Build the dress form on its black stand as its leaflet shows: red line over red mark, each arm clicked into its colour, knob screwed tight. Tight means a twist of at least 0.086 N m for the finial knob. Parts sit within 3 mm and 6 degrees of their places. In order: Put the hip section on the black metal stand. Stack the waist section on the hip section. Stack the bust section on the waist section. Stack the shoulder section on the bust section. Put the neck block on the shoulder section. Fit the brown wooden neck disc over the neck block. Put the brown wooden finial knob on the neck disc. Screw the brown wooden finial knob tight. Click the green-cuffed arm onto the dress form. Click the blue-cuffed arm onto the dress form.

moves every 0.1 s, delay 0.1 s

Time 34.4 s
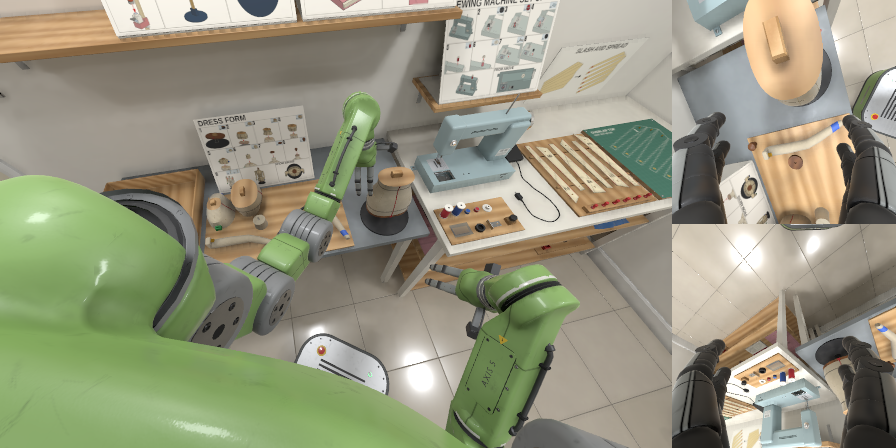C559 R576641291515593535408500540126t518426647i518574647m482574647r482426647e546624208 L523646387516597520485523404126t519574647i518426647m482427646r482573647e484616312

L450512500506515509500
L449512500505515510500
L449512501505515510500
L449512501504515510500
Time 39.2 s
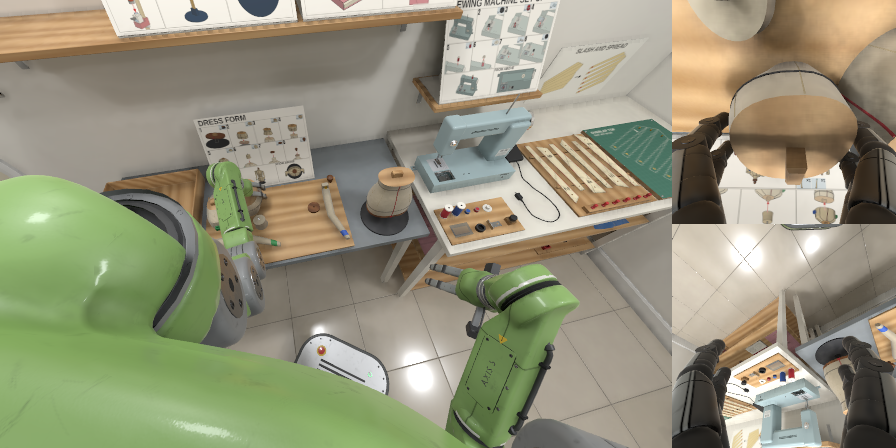C559 R576641291515593534408500540126t518426647i518574647m482574647r482426647e546624208 L411692399491591542402500479116t519566647i518434647m482434647r482567647e445634301

Lt500498500i500504500m500504500r500496500
Lt500498499i500504499m500504499r500497499
Lt500497500i500504500m500504500r500497500
Lt500497500i500504500m500504500r500496500
Lt500496500i500505500m500505500r500501500
Lt500501500i500501500r500501500
Lt500496501i500507501m500507501r500492501
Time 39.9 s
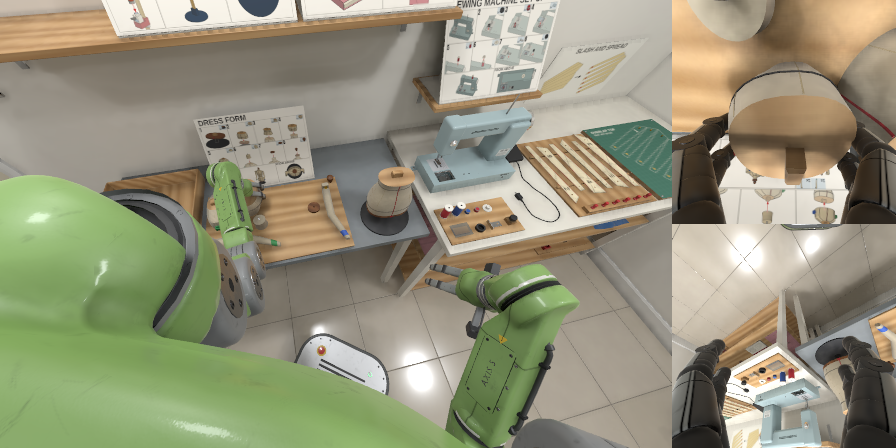C559 R576641291515593534408500540126t518426647i518574647m482574647r482426647e546624208 L411692399491591542402500479105t519562646i518441646m482442646r482563647e445634301

Lt500485502i500521502m500521502r500477502
Lt500474501i500535499m500534499r500463500
Lt500473501i500539498m500538498r500461499
hold
Lm500538498
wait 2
L501488499
L502476499
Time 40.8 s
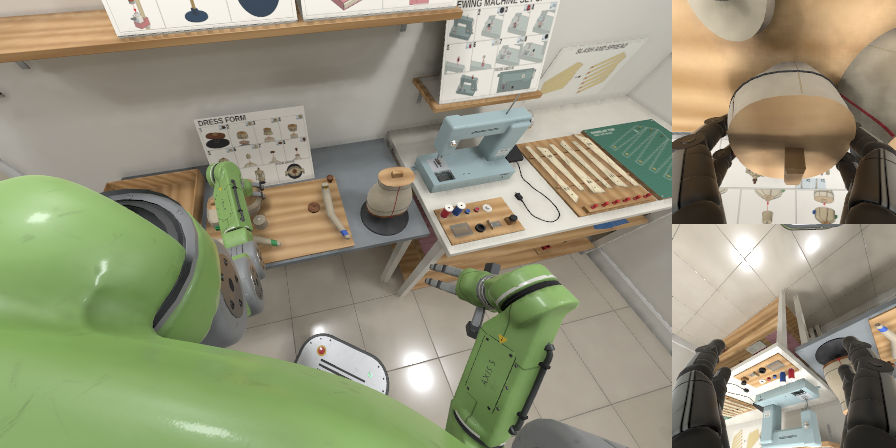C559 R576641291515593534408500540126t518426647i518574647m482574647r482426647e546624208 L411691399491591541402500479101t519559647i518442647m482443647r482559647e445634301

L508464498499503501500
L516458497498507502500
L525455497498510502500
L532457496497513502500
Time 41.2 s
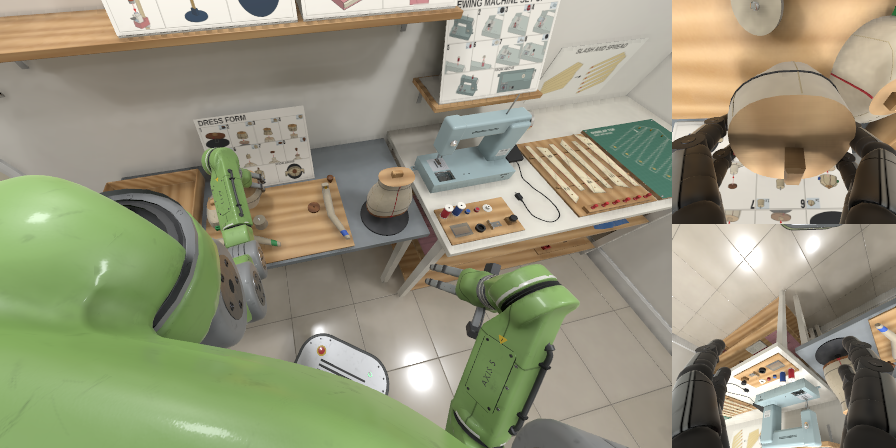C559 R576641291515593534408500540126t518426647i518574647m482574647r482426647e546624208 L416676399492591541401498486101t519559647i518442647m482443647r482559647e446633301

L534458496497514503500
L534458496497515503500
L535459496497515502500
L537460495497515502500
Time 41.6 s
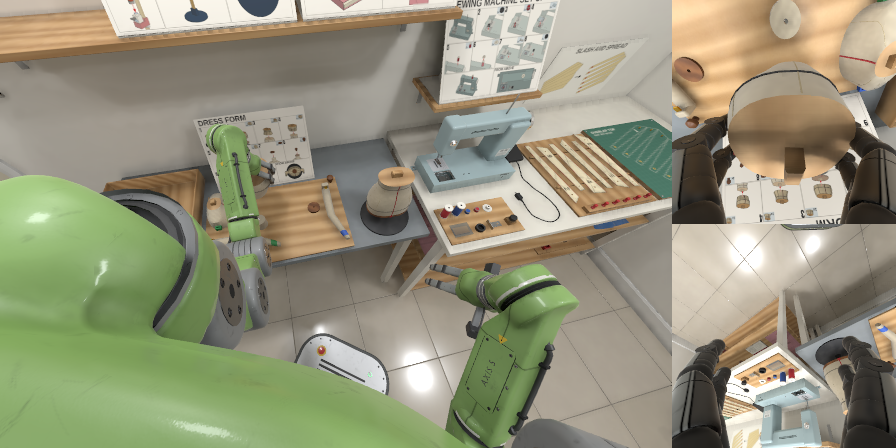C559 R576641291515593534408500540126t518426647i518574647m482574647r482426647e546624208 L430659397496592539400493507101t519559647i518442647m482443647r482559647e449631303

L538461495498515502500
L540463495498515502500
L542466495497515501500
L543467495498515501500
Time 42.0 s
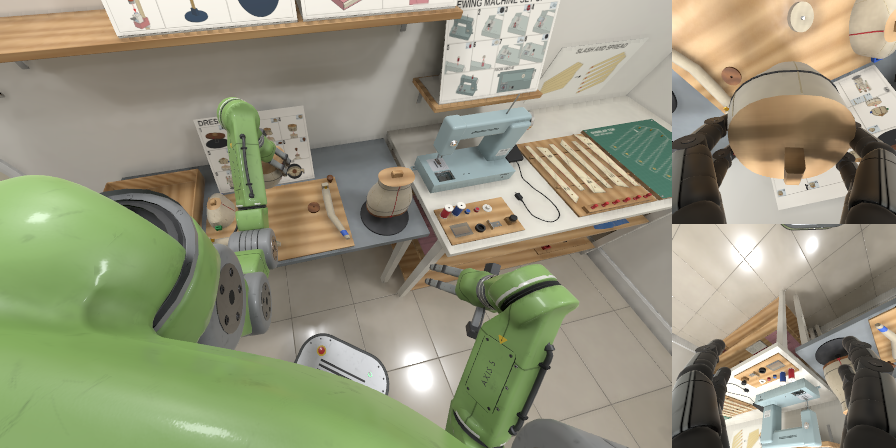C559 R576641291515593534408500540126t518426647i518574647m482574647r482426647e546624208 L447643395501593536405490528101t519559647i518442647m482443647r482559647e454626307

L544469495499515501500
L545471495498515500500
L546472494499515500500
L547474494499515500500
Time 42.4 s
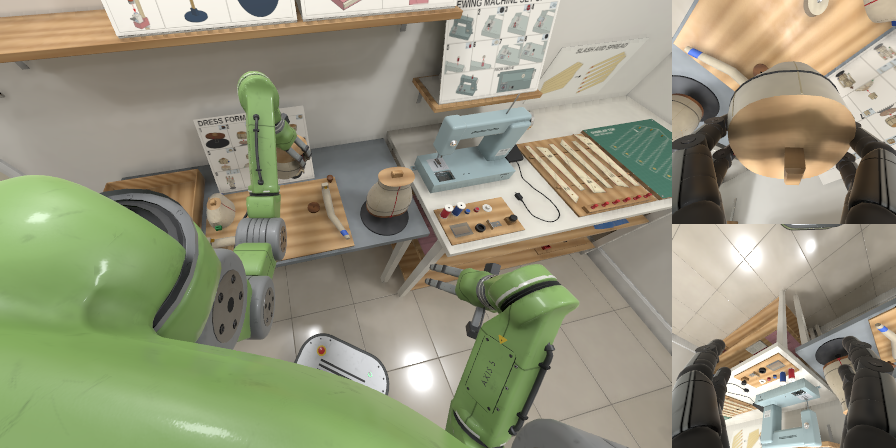C559 R576641291515593534408500540126t518426647i518574647m482574647r482426647e546624208 L466631394508594533413490548101t519559647i518442647m482443647r482559647e460619311

L548476494499516500500
L548477494500515500500
L549479494500515500500
L549481494500515499500
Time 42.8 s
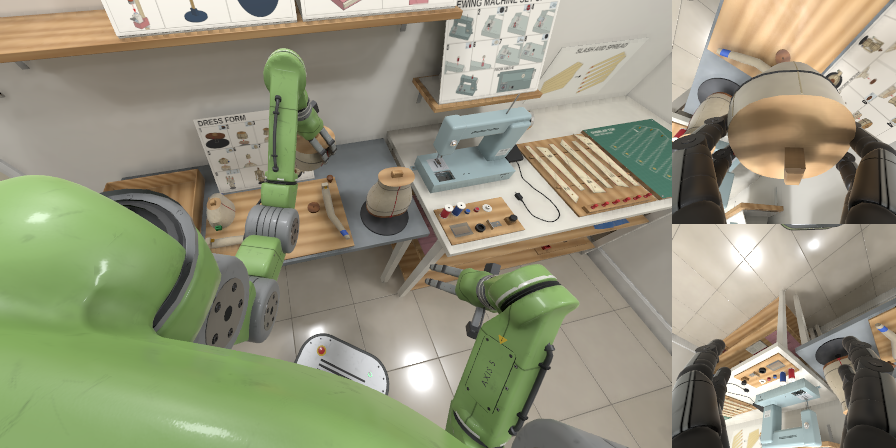C559 R576641291515593534408500540126t518426647i518574647m482574647r482426647e546624208 L487621391514594530426490567101t519559647i518442647m482443647r482559647e467611313

L549484493501515499500
L550486493501515499500
L551489493500515498500
L551493494500516498500
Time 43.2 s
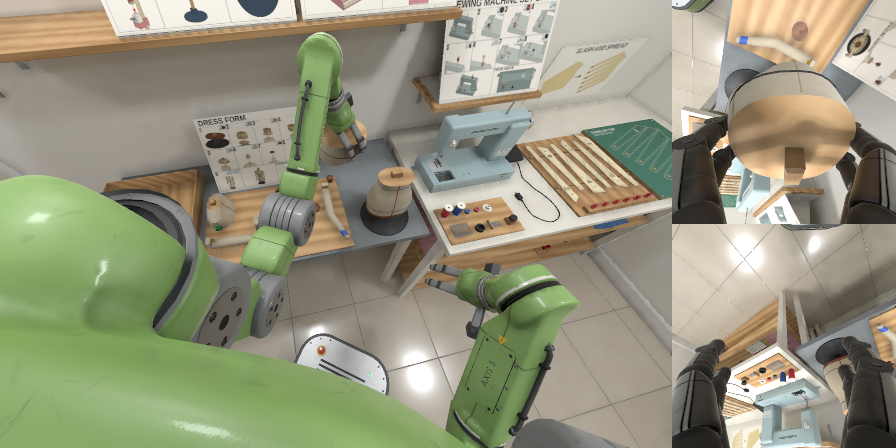C559 R576641291515593534408500540126t518426647i518574647m482574647r482426647e546624208 L509615389521594527443490582101t519559647i518442647m482443647r482559647e476604315

L551499494499516497500
L550504494498516496500
L549509494498516494500
L548512494498515494500
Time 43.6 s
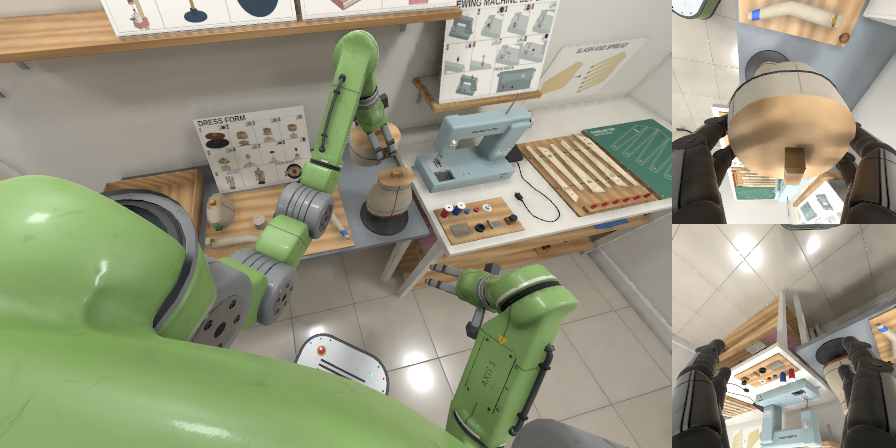C559 R576641291515593535408500540126t518426647i518574647m482574647r482426647e546624208 L531615387531594518464494593101t519559647i518442647m482443647r482559647e485601318

L543513495498514494500
L536512496498512494500
L522508497499507496500
L510503498500503497500
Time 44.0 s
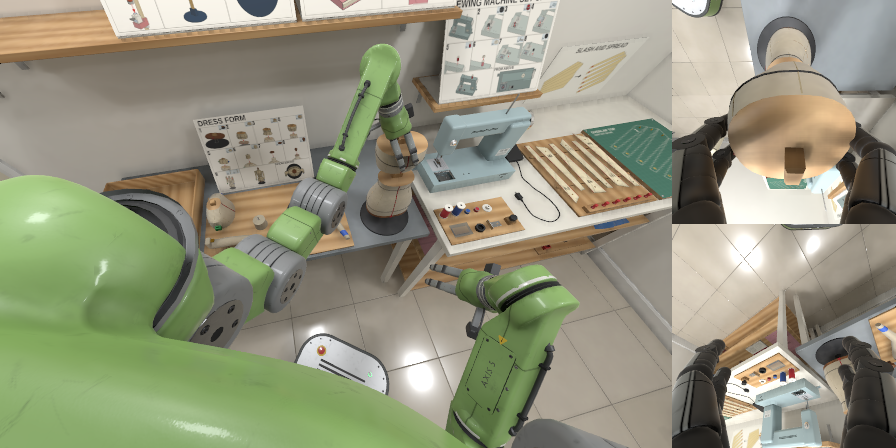C559 R576641291515593535408500540126t518426647i518574647m482574647r482426647e545624207 L549621385540591507483500599101t519559647i518442647m482443647r482559647e491601321

hold
hold
hold
hold
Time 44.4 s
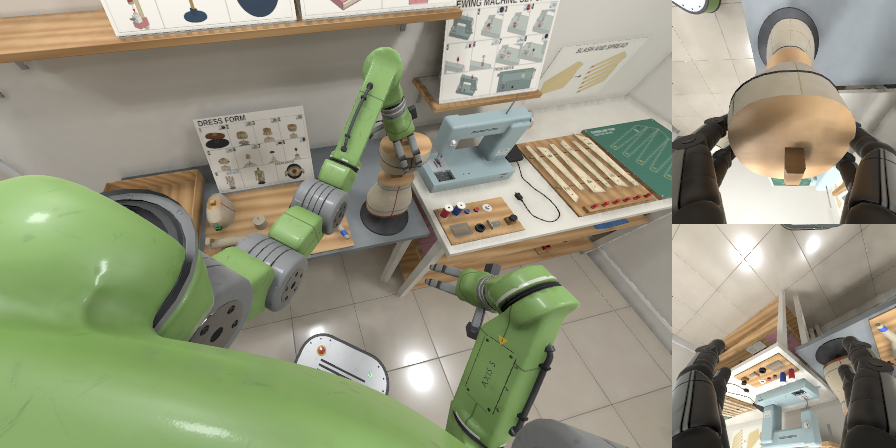C559 R576641291515593535408500540126t518426647i518574647m482574647r482426647e546624208 L551622385542591507484500599101t519559647i518442647m482443647r482559647e492602321

L500500499
hold
hold
L499504499
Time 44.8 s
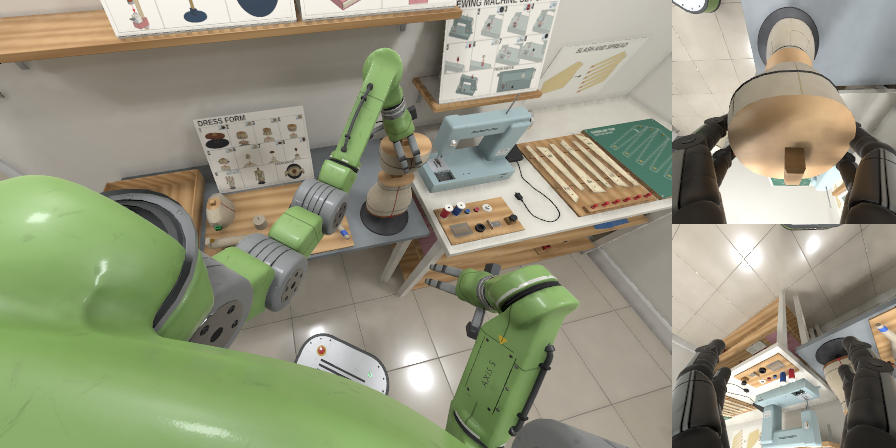C559 R576641291515593534408500540126t518426647i518574647m482574647r482426647e545624208 L551622385542591507484500599101t519559647i518442647m482443647r482559647e492602321

L499511499500501500500
L499514499
L499513499
L499513499500500500500
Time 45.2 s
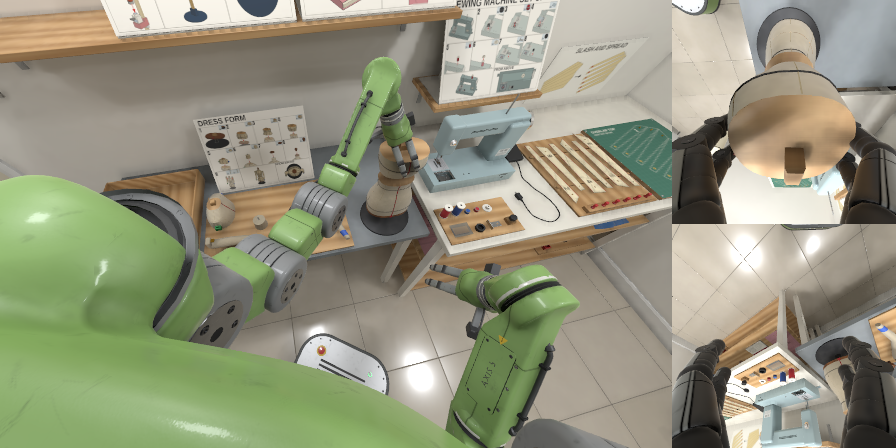C559 R576641291515593535408500540126t518426647i518574647m482574647r482426647e546624208 L551627385542591506485500599101t519559647i518442647m482443647r482559647e492604320

L499512499
L499512499
L499511499
L499509499
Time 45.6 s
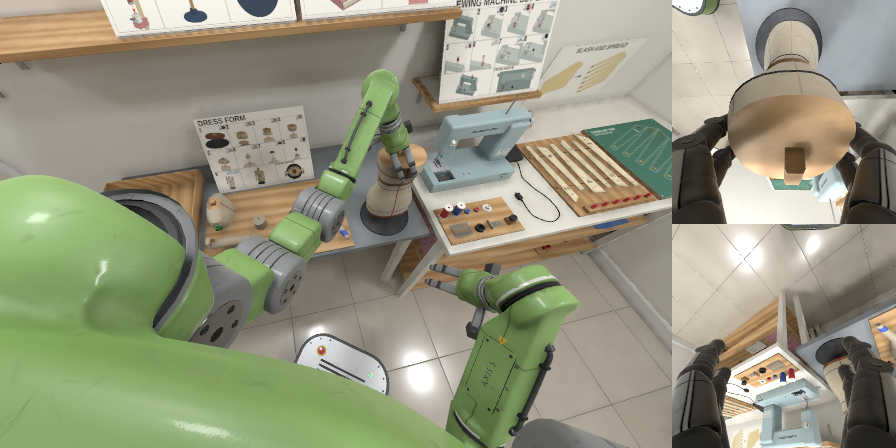C559 R576641291515593535408500540126t518426647i518574647m482574647r482426647e546624208 L551633385542591506485500599101t519559647i518442647m482443647r482559647e491607319

L499507499
hold
hold
hold
L500501499t499481501i500530500m500530500r500472501
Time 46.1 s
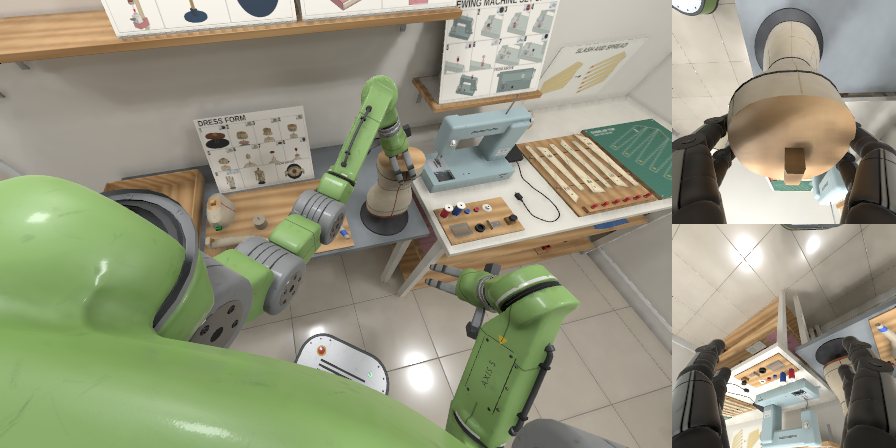C559 R576641291515593535408500540126t518426647i518574647m482574647r482426647e546624208 L551635385542591506485500599101t519559647i518442647m482443647r482559647e491609319

Lt500494501i500510501m500510501r500490501
Lt500501500i500499500m500499500r500501500
Lt500501500i500499500m500499500r500501500
Lt500502500i500499500m500499500r500502500
Lt500502500i500498500m500498500r500502500
Lt500506500i500495500m500494500r500506500
Lt500507500i500493500m500493500r500506500
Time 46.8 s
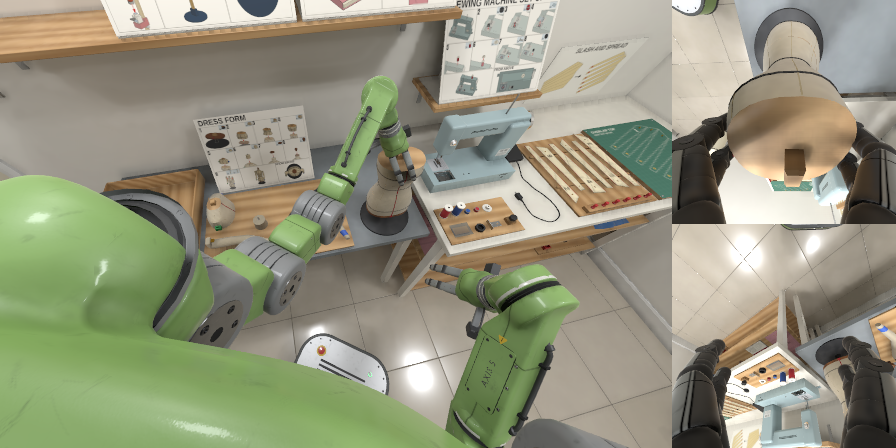C559 R576641291515593535408500540126t518426647i518574647m482574647r482426647e546624208 L551635385542591506485500599107t519562647i518439647m482440647r482562647e491609319

Lt500504500r500504500
hold
hold
hold
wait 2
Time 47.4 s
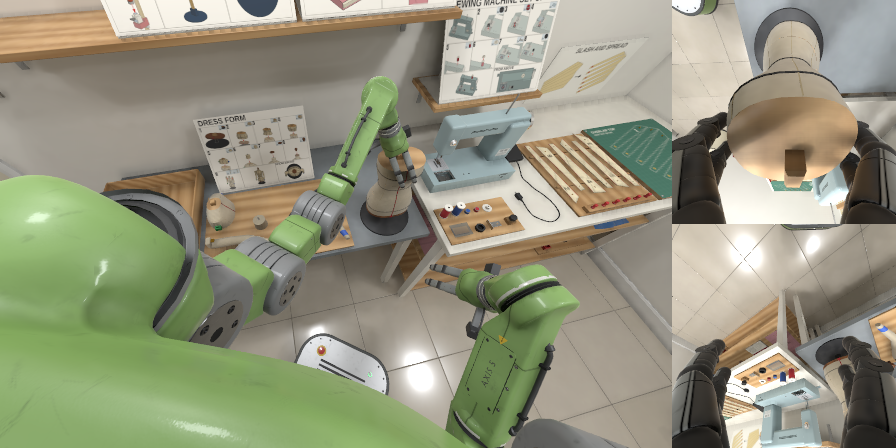C559 R576641291515593535408500540126t518426647i518574647m482574647r482426647e546624208 L551636385542591506485500599120t519568647i518432646m482433647r482568647e491609319

hold
L499499499
L498499499
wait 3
L500488499
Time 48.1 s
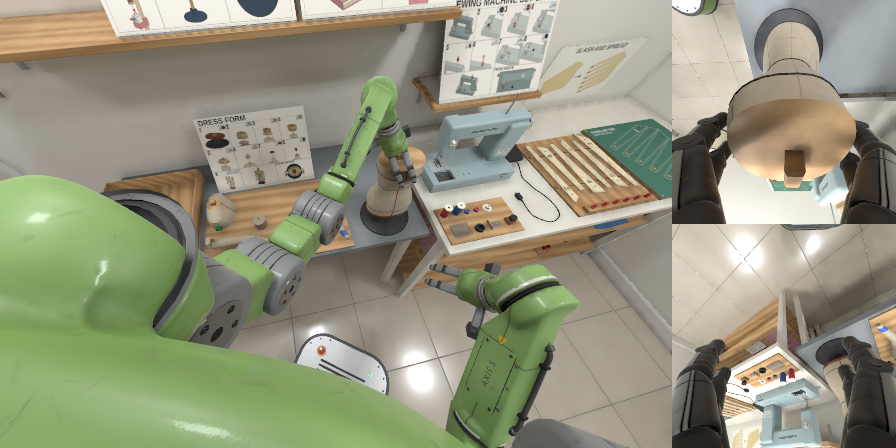C559 R576641291515593535408500540126t518426647i518574647m482574647r482426647e546624208 L551635385542591506485500599120t519568647i518432646m482433647r482568647e491609319

L499476499t500497500i500503500m500503500r500497500
L494466498500499501500t500495501i500506502m500506502r500494502
L485465498500496502500t500487502i500518503m500518503r500482503
L469478497501491504500t500498501i500504501m500503501r500497501
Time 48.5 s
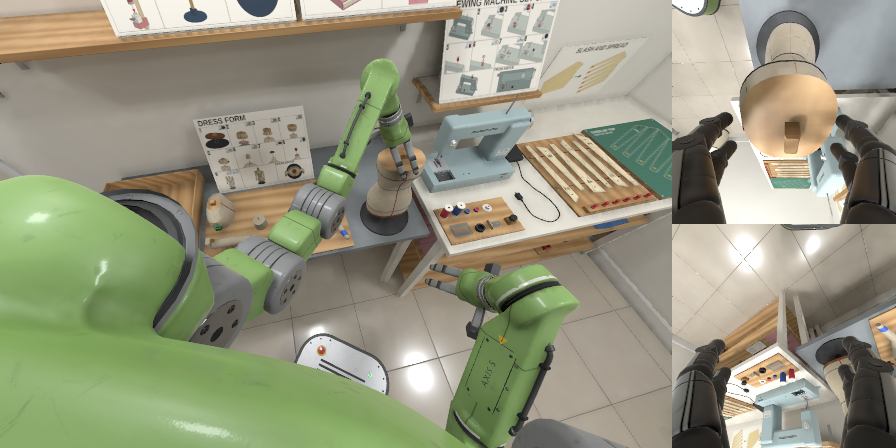C559 R576641291515593534408500540126t518426647i518574647m482574647r482426647e545624208 L549625385541591507484500599113t519564647i518436647m482436647r482564647e491605320

L454496496502487505500t500492501i500515501m500514501r500486501
L446506496502485506500t500506499i500491498m500491498r500508498
L444509496502484506500t500505498i500492498m500492498
L445511496502484505500
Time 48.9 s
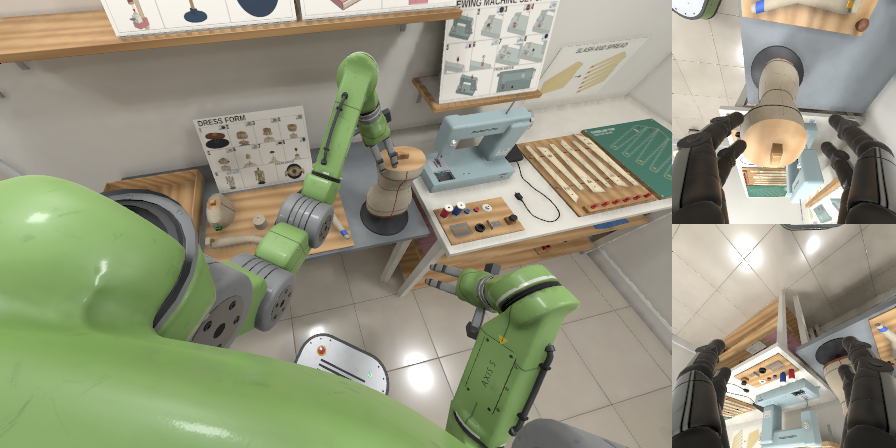C559 R576641291515593535408500540126t518426647i518574647m482574647r482426647e546624208 L530623384532593517465495593101t519560648i518443648m482443649r482557649e485607315

L446513496501484504500
Re500501501 L446513497500485503500r500502499e478509482
L446514497500485503500e478508482
L446515496500485503500
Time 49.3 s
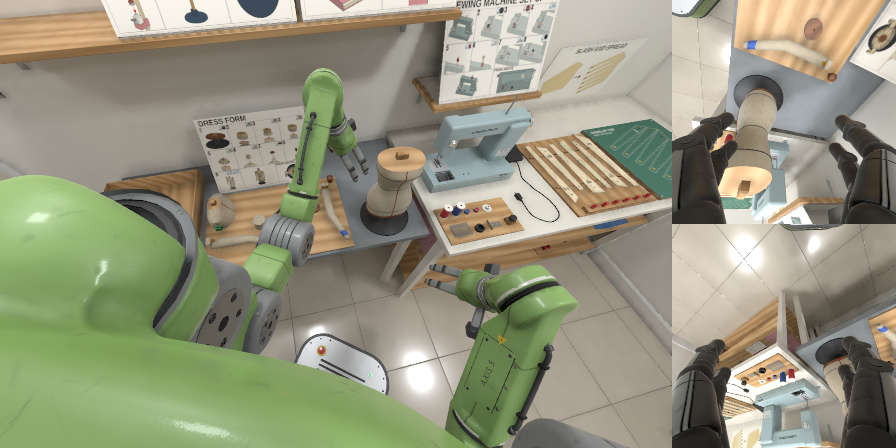C559 R576642291515593535408500540126t518426647i518574647m482574647r482426647e546625208 L506629383523594526445491583113t519565646i518436647m482436647r482564647e475614307

L447516496499485502500
L447515496499485501500
L448516496499485501500
L448516497500485501500
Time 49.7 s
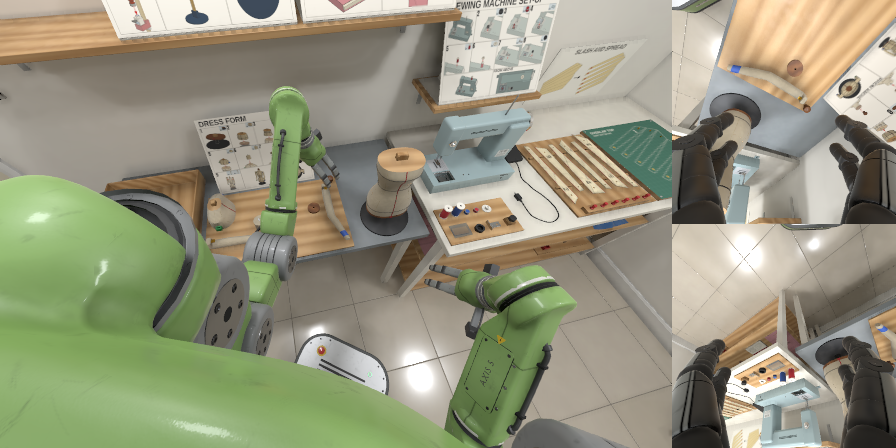C559 R576642291515593535408500540126t518426647i518574647m482574647r482426647e546625208 L483636382515594529428491568113t519565646i518436647m482436647r482564647e466619301

L448516497500485501500
L449516496500485501500
L449517496500485501500
L449517497501486501500
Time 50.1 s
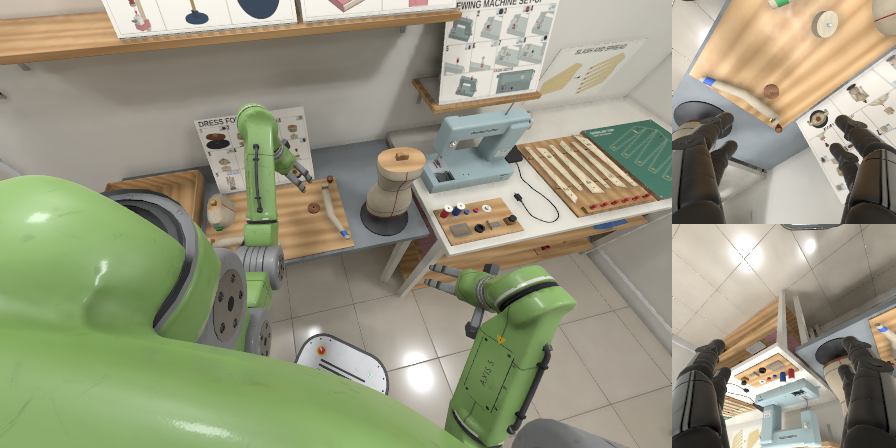C559 R576642291515593535408500540126t518426647i518574647m482574647r482426647e546625208 L461643381508595531414490551113t519565646i518436647m482436647r482564647e459623296

L449517496501486500500e487512494
L449517496501485500500e487512494
L449518496501485500500
L450519497502485500500
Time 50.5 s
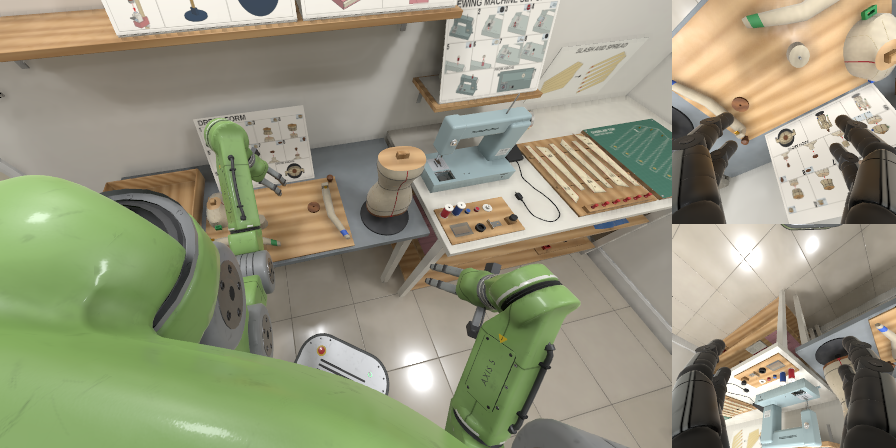C559 R576641291515593535408500540126t518426647i518574647m482574647r482426647e546625209 L438650380502594533405491531113t519565646i518436647m482436647r482565647e454627293

L450519497503485500500
L450520496503486499500
L450520496503486499500
L451521496503486498500
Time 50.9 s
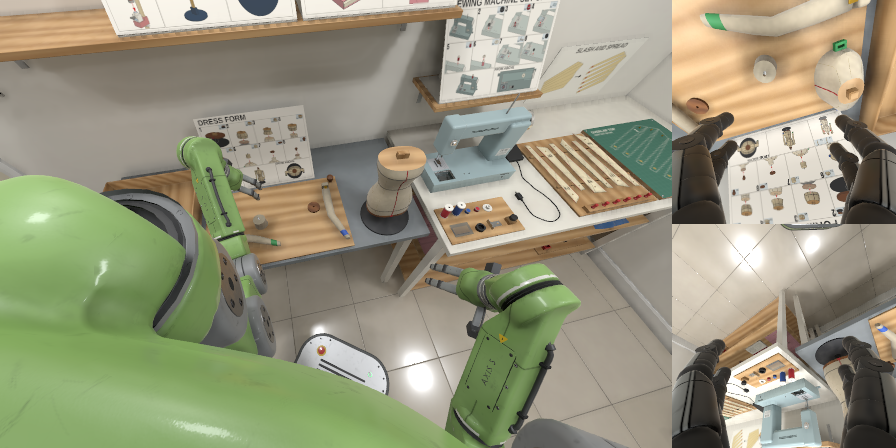C559 R576641291515593535408500540126t518426647i518574647m482574647r482426647e546625209 L416659379496593536401492510113t519565646i518436647m482436647r482565647e448630291

L452522497504485498500
L452523497504485497500
L453523497504487497500
L461523497504489498500
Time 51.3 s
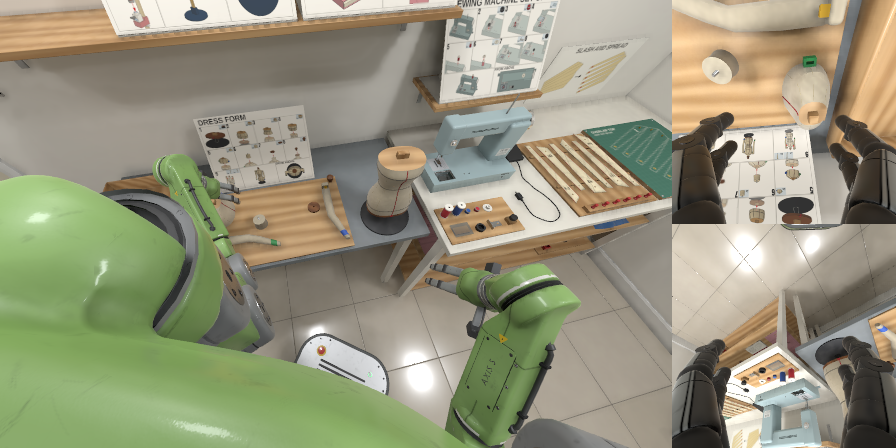C559 R576641291515593535408500540126t518426647i518574647m482574647r482426647e546625209 L395669378493592539401498488113t519565646i518436647m482436647r482565647e442631291

L472522497503492499500
L486515498502495500500
L497507499
L502502500
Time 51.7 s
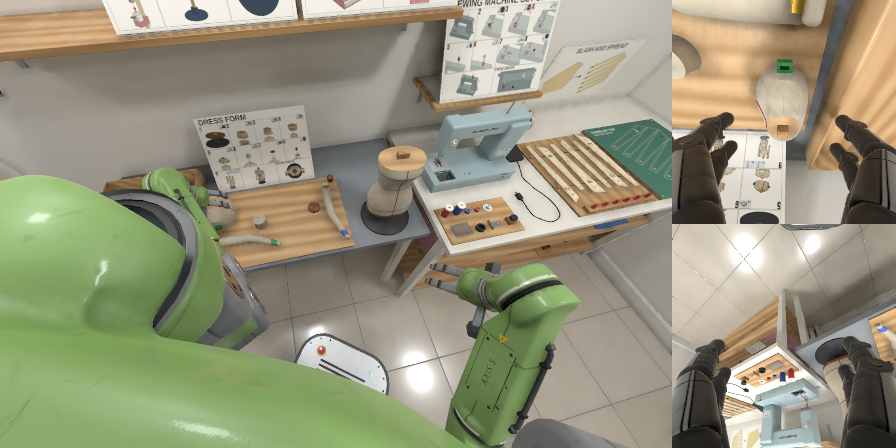C559 R576641291515593535408500540126t518426647i518574647m482574647r482426647e547625209 L384677377491591541402500478113t519565646i518436647m482436647r482565647e437631291

hold
hold
hold
hold
hold
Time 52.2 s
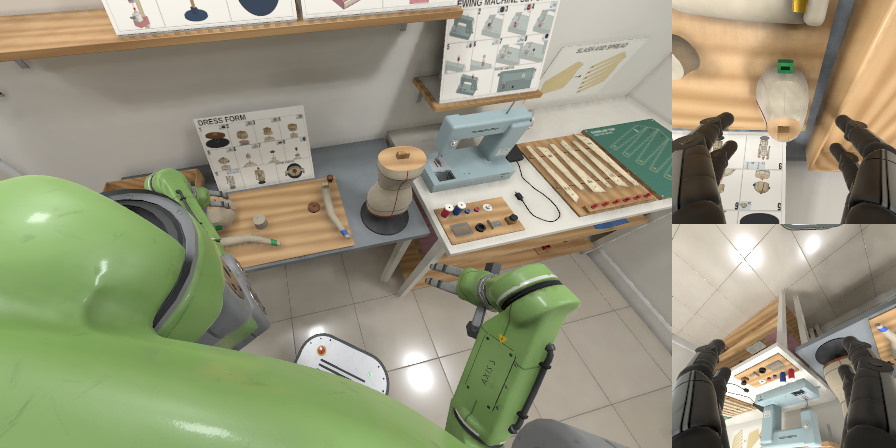C559 R576641291515593534408500540126t518426647i518574647m482574647r482426647e546625209 L384678377490591541402500478113t519565646i518436647m482436647r482565647e438632291

hold
L502498499
hold
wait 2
L500512504500501500500
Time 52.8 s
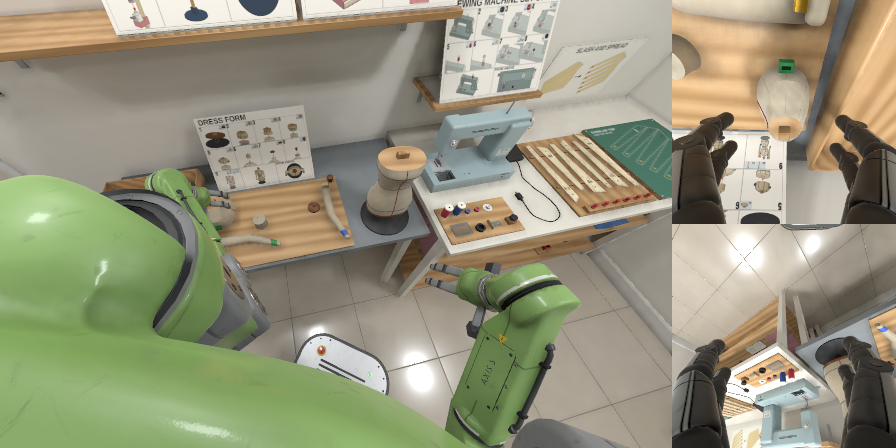C559 R576641291515593534408500540126t518426647i518574647m482574647r482426647e546625209 L385678377490591541402500478113t519565646i518436647m482436647r482565647e438632291

L500525510
L500530512
L499529512
L498527512501500500500
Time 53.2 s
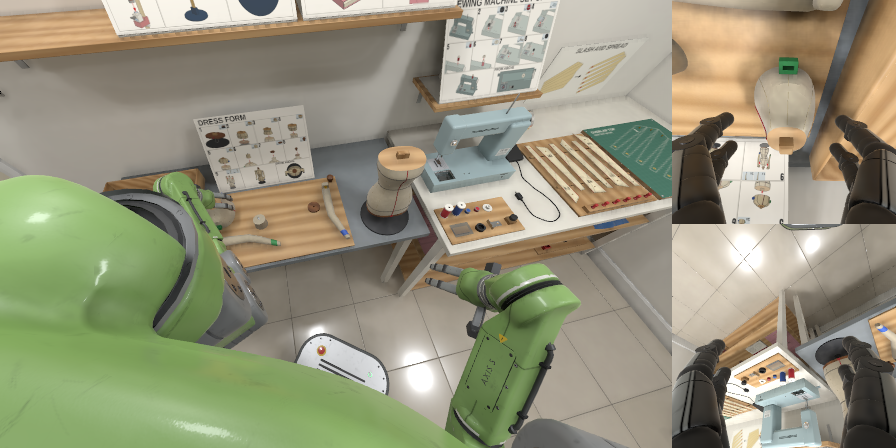C559 R576641291515593535408500540126t518426647i518574647m482574647r482426647e546625209 L385686381491591541402500479113t519565646i518436647m482436647r482565647e437632294

L498524511
L499519508
L500513505
L500506502
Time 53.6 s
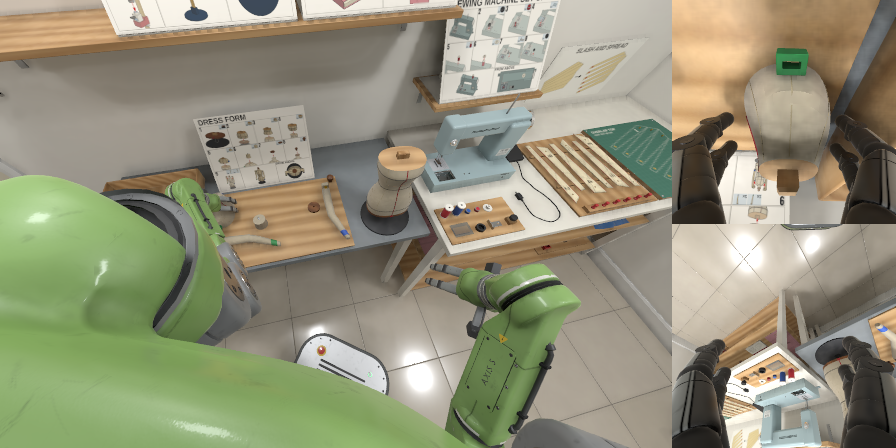C559 R576641291515593535408500540126t518426647i518574647m482574647r482426647e546625208 L384697386492591541402500479113t519565646i518436647m482436647r482565647e434631298

L500501500
hold
Lt500496500i500503500m500502500r500497500
Lt500493500i500505500m500504500r500495500
Lm500504500r500495500
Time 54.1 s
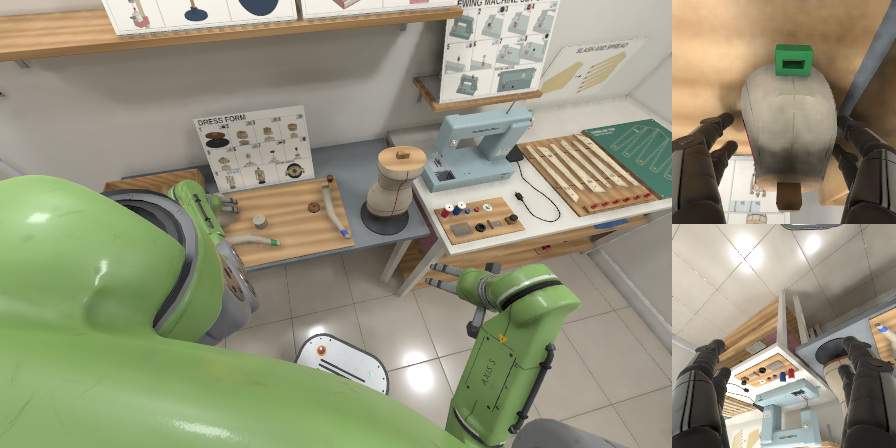C559 R576641291515593534408500540126t518426647i518574647m482574647r482426647e546625209 L383699387491591542402500479110t519563646i518437647m482437647r482563647e434630299

Li500505500m500504500r500495500
Li500505500m500504500r500495500
Lt500499500i500505500m500504500r500495500
Lt500498500i500505500m500504500r500495500
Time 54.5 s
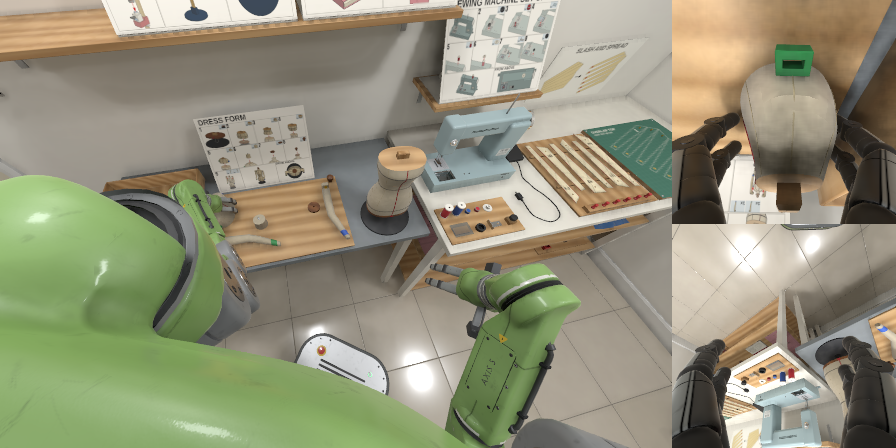C559 R576641291515593534408500540126t518426647i518574647m482574647r482426647e546625209 L383699387491591542402500479099t519558646i518443647m482441647r482557646e434630299

Lt500497500i500505500m500505500r500495500
Lt500497500i500505500m500505500r500495500
Lt500501500i500505500m500505500r500494500
Li500501500m500505500r500499500
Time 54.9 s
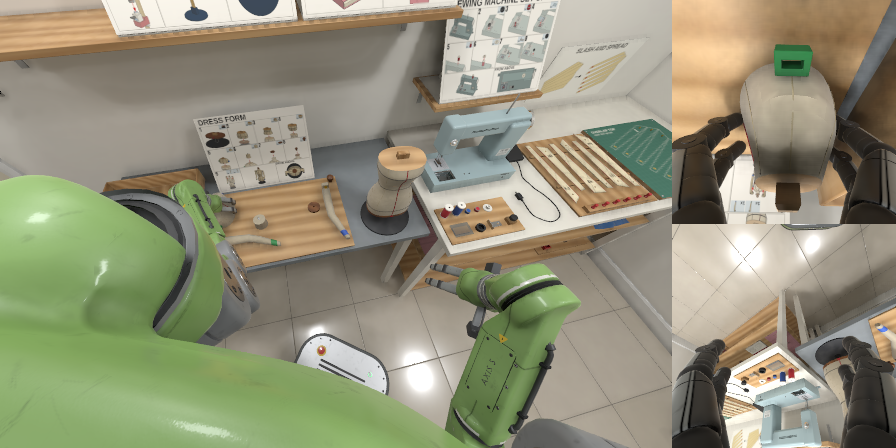C559 R576641291515593534408500540126t518426647i518574647m482574647r482426647e546625209 L383699387491591542402500479092t519556646i518447646m482447647r482553646e434630299

Lm500505500
Lm500505500
Lm500505500
Lm500505500
Lm500505500
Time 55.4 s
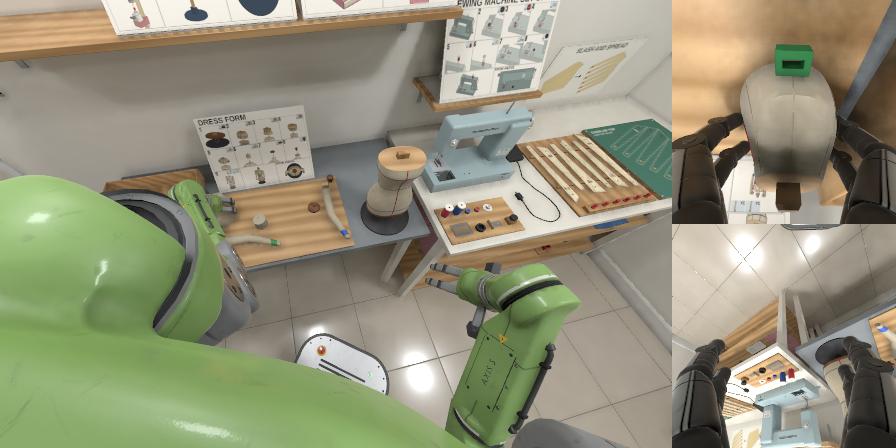C559 R576641291515593534408500540126t518426647i518574647m482574647r482426647e546625209 L383699387491591542402500479094t519557646i518447646m482453647r482553646e434630299

Lm500505500
Lt500492501i500507501m500506500r500493501
Lt500482501i500521500m500519498r500478500
Lt500473498i500534496m500532493r500465496
Lt500472497i500538494m500537491r500461494
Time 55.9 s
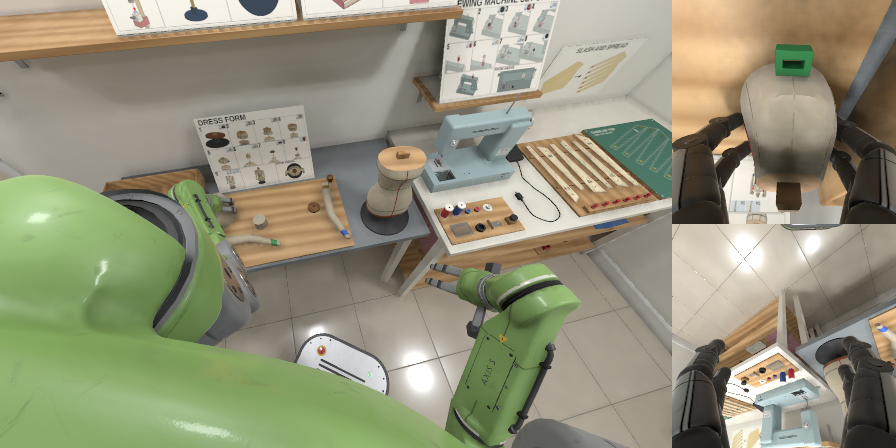C559 R576641291515593534408500540126t518426647i518574647m482574647r482426647e546625209 L383699387491591542402500479088t519554647i518449647m482457647r482551647e434630299

Li500538494
Lr500463495
Li500538494
hold
L501498499
L501488499
L502476499
